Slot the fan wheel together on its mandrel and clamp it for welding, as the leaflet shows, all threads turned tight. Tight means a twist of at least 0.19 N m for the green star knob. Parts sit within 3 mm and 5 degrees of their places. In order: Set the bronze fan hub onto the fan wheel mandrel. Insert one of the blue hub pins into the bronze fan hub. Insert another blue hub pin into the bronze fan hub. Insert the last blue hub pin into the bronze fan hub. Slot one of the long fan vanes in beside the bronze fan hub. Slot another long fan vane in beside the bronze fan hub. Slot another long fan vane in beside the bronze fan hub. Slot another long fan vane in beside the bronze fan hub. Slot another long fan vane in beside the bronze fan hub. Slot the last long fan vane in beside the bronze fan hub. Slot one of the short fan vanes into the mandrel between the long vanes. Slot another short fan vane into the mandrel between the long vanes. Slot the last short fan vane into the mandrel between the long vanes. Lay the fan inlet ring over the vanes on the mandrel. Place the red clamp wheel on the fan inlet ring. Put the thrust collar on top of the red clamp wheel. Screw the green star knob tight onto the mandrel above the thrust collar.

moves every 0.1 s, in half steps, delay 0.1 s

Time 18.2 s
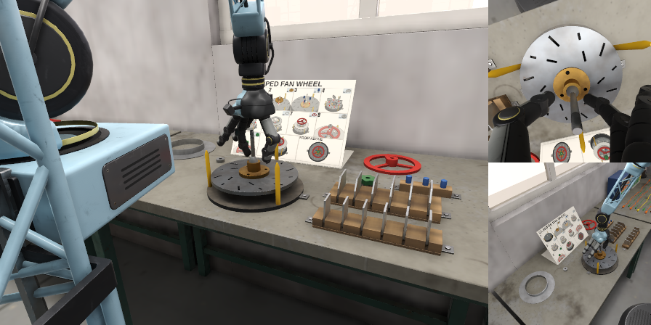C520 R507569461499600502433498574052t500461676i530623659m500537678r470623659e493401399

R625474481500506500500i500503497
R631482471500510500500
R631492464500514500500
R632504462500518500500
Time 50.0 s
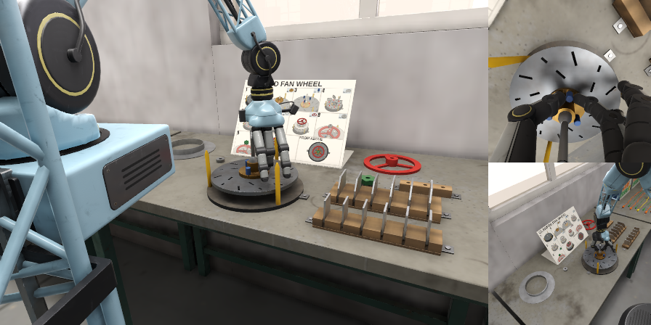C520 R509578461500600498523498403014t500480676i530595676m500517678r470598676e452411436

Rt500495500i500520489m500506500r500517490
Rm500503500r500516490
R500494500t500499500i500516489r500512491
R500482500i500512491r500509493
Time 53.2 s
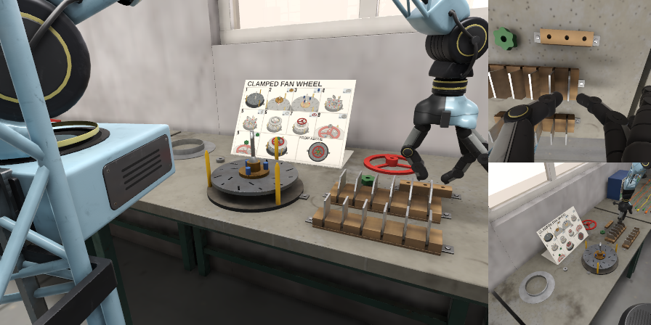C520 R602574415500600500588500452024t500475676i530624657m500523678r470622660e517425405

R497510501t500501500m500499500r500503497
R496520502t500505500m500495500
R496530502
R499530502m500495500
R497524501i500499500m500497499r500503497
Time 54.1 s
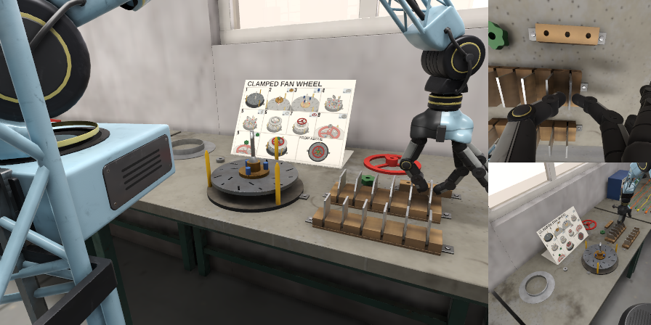C520 R601581416500600500588500452009t500482675i530623658m500514677r470620661e520430407

Rr500503497
hold
Rr500505496
R499500502t500503500m500497500r500505495
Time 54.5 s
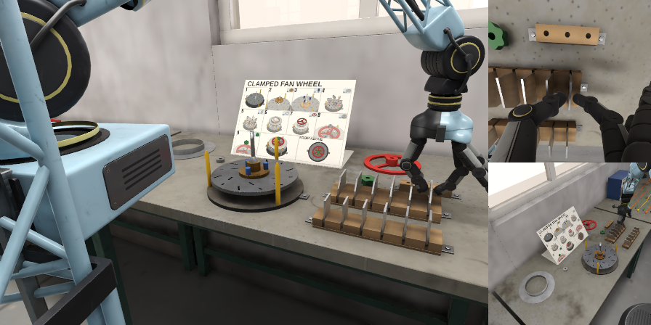C520 R601581416500600500588500452012t500481676i530625656m500516678r470619662e520430407

R501500505502500501500t500504500m500495500
R503500507t500505500m500495500
Rt500504500m500495500r500504496
Rt500504500m500495500
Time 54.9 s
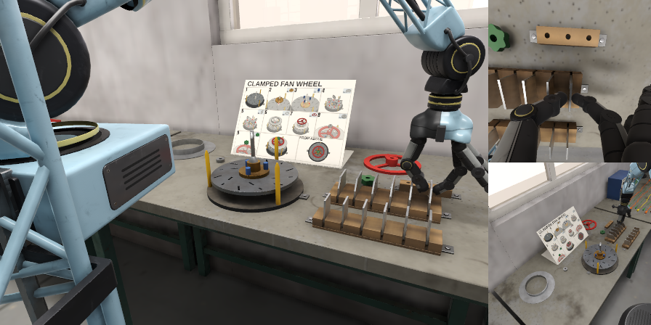C520 R602581417500600500588500452004t500485676i530625657m500512678r470620661e520430407

R500498500t500504500m500495500
Rt500503498i500499501m500494497r500505496
Rt500511495i500496503m500482491r500502499
Rt500518491i500492507m500472484r500498502
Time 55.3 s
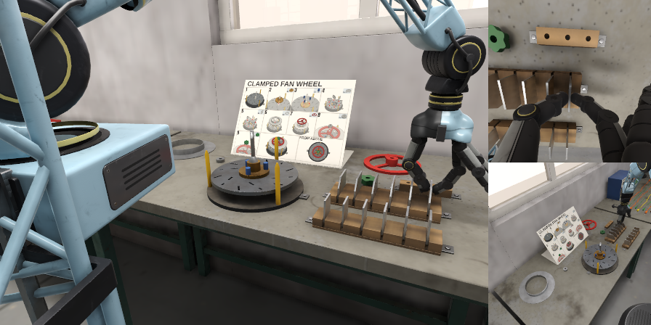C520 R602581417500600500588500452000t500487676i530625657m500510679r470620661e520430407

Rt500519490i500492507m500471483r500492506
Rt500519490i500492506m500470483
Rt500519491i500492506r500492506
R500492500i500492506r500492505
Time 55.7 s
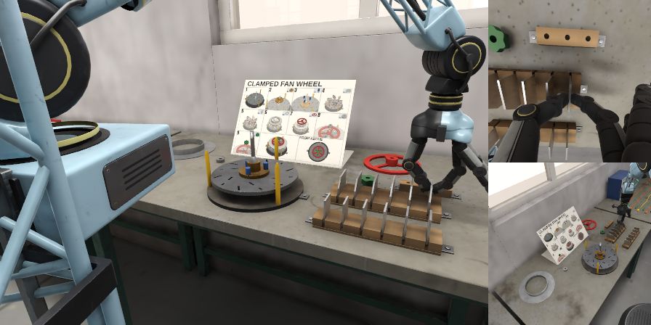C520 R602581417500600500588500452000t500488675i530615665m500509677r470614666e520430407

R500482500i500492505r500492505
R496462502i500493505r500492505
R491440504i500497502r500492505
R476420516i500496502r500493504
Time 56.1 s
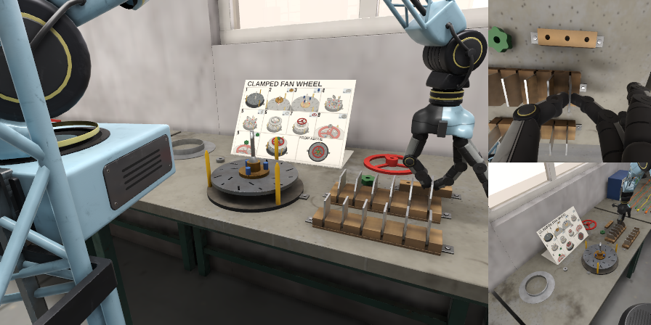C520 R601576417500600500588500452000t500488675i530607671m500509677r470605671e517426406

R457408530t500518491i500501499
R430418547498500499500
R411442559r500498501
R398472570498498499500
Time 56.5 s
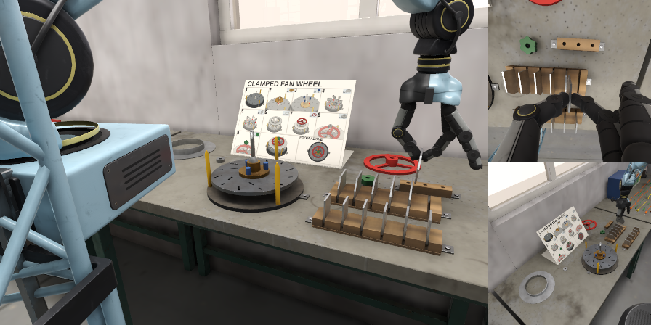C520 R591559424501600500587499452000t500489675i530602674m500509677r470600675e502413408

R394494572498498499500
R393504574498498499500
R393508574498498499500
R393508574498498499500
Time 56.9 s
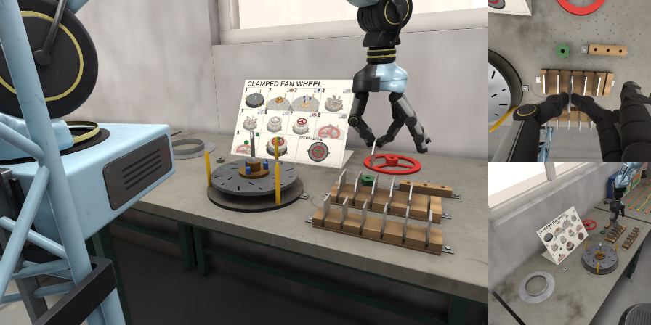C520 R570558438503600499588497453000t500489675i530603673m500509677r470599675e487407414

R391510573498498499500
R391510573498498499500
R391514573498498499500
R394518572498498499500
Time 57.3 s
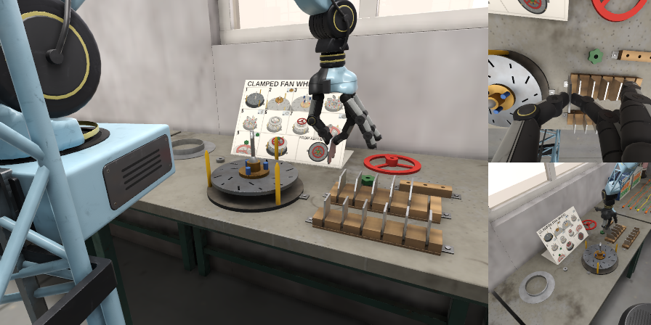C520 R548560453504600498589495454000t500489675i530603673m500509677r470599675e473405421

R394522572
R400524566498500499500
R411524559
R436524545501498498500
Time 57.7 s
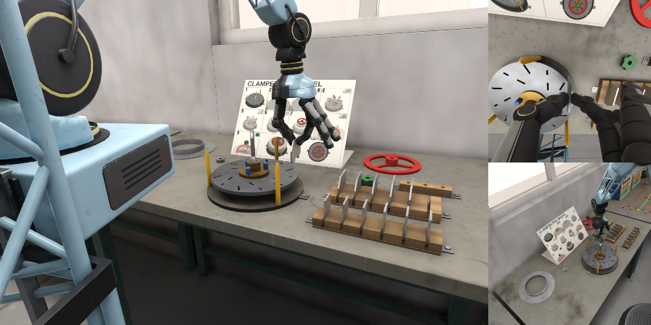C520 R527565467505600497589494454000t500489675i530603673m500509677r470599675e460407429

R463522527
R484516511
hold
R498502499
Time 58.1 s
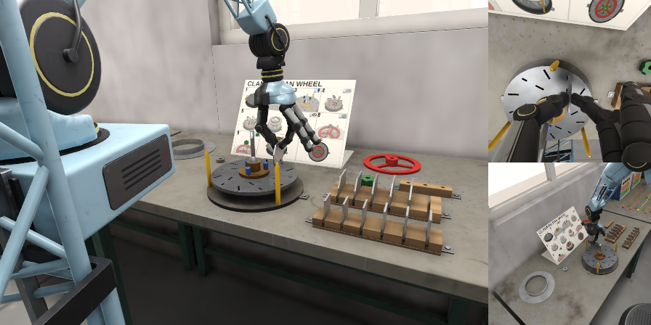C520 R520569472506600497589493455000t500489675i530603673m500509677r470598675e458408432

hold
hold
R502502504
R504504505
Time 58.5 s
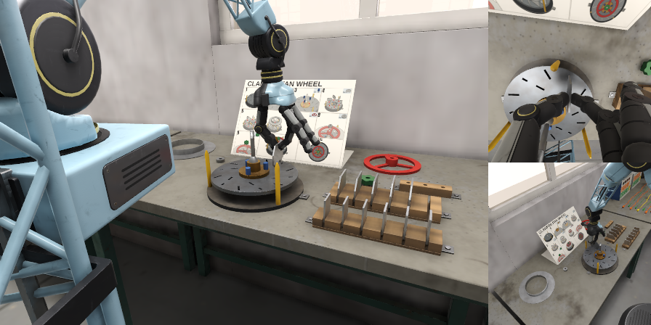C520 R519569472506600497589494455000t500489675i530603673m500509677r470598675e458408432

R504504505500502500500
hold
R500502500
R500504500
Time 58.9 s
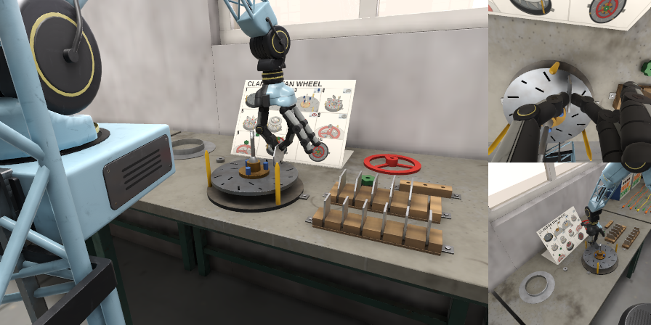C520 R520569473506600497589494454000t500489675i530603673m500509677r470598675e458409432

R500506500
R500506500
R500506500
R500508500
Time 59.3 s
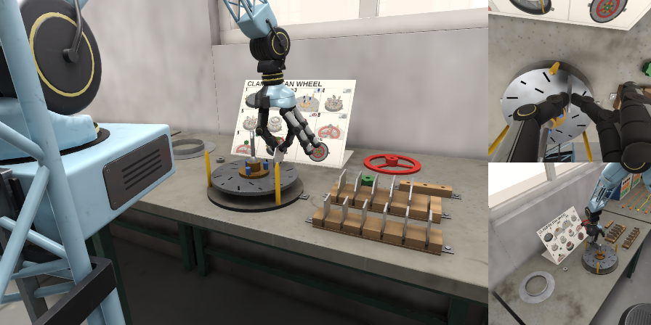C520 R520571473506600497589494454000t500489675i530603673m500509677r470598675e459410433

R500508500
R500508500
R500506500
R500506500
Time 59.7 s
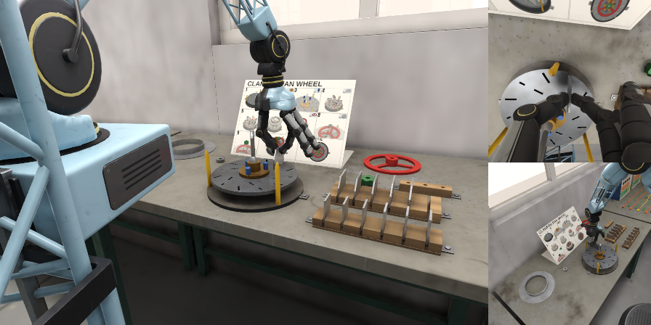C520 R520572473506600497589494454000t500489675i530603673m500509677r470598675e460411434

hold
hold
Rt500514494i500504498m500477488r500499500
Rt500505498i500501499m500492497
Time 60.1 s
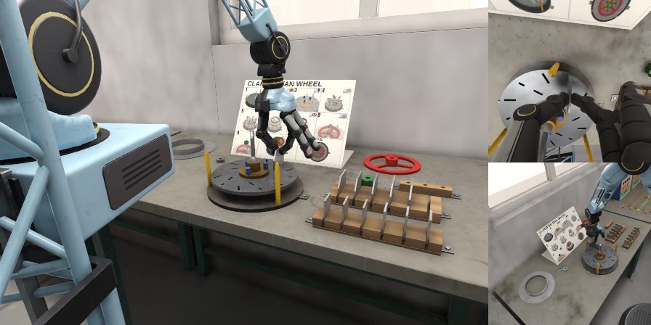C520 R520573473506600497589494454000t500489675i530603673m500509677r470598675e460411434

Rt500499500i500499500m500500501r500501500
Ri500499501m500501500r500501500
Rt500499500
Rt500499500m500500499
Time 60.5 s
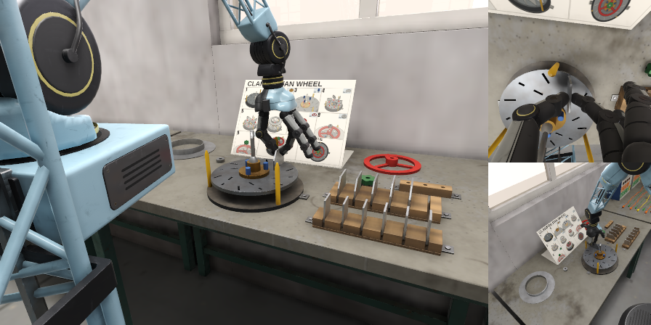C520 R520573473506600497589494454002t500487675i530604673m500512678r470599675e460411434

Rt500497500i500501499m500503499r500503498
Rt500494500i500508495m500506499r500511494
Rt500493500i500512492m500506500r500518489
Rt500496501i500512491m500504501r500518487
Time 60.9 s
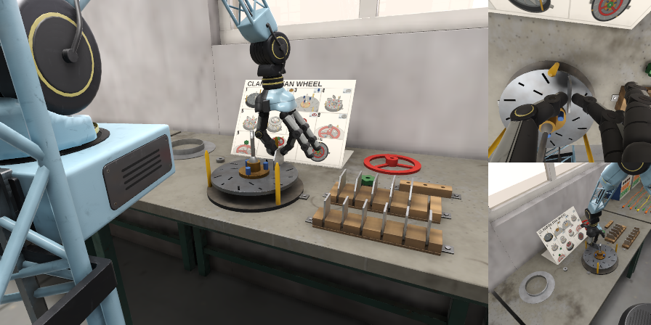C520 R520573473506600497589494454010t500482675i530610669m500516677r470609670e460411434

R500498500m500501501r500512490
R500488500i500505496r500509492
R501476498i500507495
R506466494
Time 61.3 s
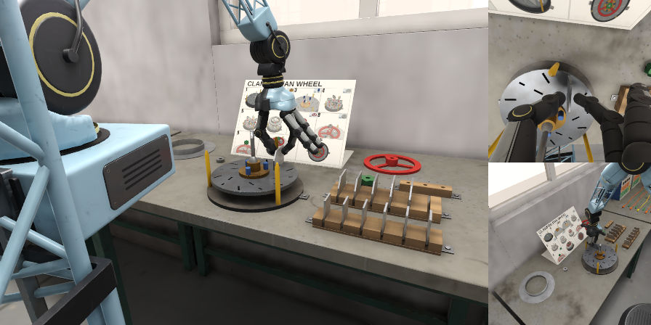C520 R520571473506600497589494454013t500480676i530614666m500517678r470616664e459410433

R516460489i500505496r500507494
R539462474499500502500i500507494r500507494
R561470457r500507494
R583484442501502503500i500505495r500505496
